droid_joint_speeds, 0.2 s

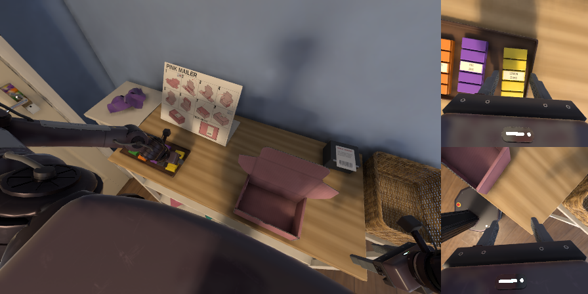R joints 88 105 -102 139 -66 -7 77, 297 -318 174, 17 18 -97, 70 -72 -1, 65. L joints 50 86 -95 112 -28 -25 108, 382 392 25, 35 3 -94, 10 -100 1, 62. Torso joints 801. Base. Camera 117 30 701, 52 24 -82, 42 -91 0

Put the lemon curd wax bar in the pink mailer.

[0.00, 0.00, 0.00, 0.00, 0.00, 0.00, 0.00, 0.40, 0.00, 0.00, 0.00, 0.00, 0.00, 0.00, 0.00, 0.65, 0.000, 0.000, 0.000, 0.00]
